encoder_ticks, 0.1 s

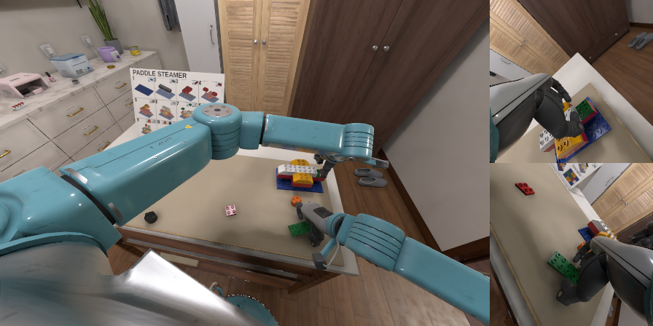R joints 62 35 -81 126 32 -71 49, 401 -37 9, 0 0 -100, 76 65 0, 26, tips 17 18 107, 16 75 107, 6 44 74. L joints 91 -1 -91 71 46 -88 94, 586 -25 81, 0 0 -100, -94 -34 0, 14, tips 16 -26 105, 18 -66 106, 6 -43 67. Torso joints 281. Base. Head 27 47. Camera 150 36 496, 61 31 -73, 45 -89 0
2756,2450,1129,3477,2409,1243,2604,26,17,18,107,16,75,107,6,44,74,3080,2042,1008,2859,2573,1042,3115,14,16,-26,105,18,-66,106,6,-43,67,281,0,0,2048,2352,2581

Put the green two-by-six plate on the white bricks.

2746,2450,1125,3468,2397,1253,2603,19,17,23,106,16,71,107,6,44,74,3090,2177,1022,3036,2576,1040,3084,17,16,-24,106,17,-69,107,6,-43,73,281,0,0,2048,2351,2581
